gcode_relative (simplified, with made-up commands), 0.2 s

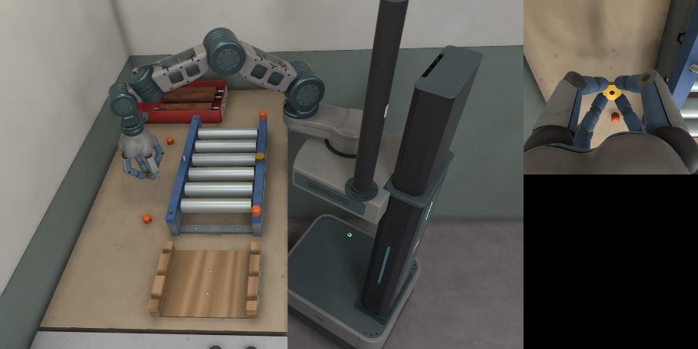R 511 438 77, 0 0 -100, -98 19 0, 22, tips 0 -18 157, 21 0 157, 0 23 157, -20 0 157. Base. Camera -333 914 933, 45 -54 -71, -80 -60 -5

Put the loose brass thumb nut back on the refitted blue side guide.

G91 G1 X-3.1 Y-5.9 Z32.3 A0.1 B-0.1 C1.5 S6.8
M100 (thumb) 0.0 4.0 -3.1
M100 (index) -5.0 0.0 -5.0
M100 (middle) 0.0 -6.0 -5.0
M100 (ring) 6.0 0.0 -5.0
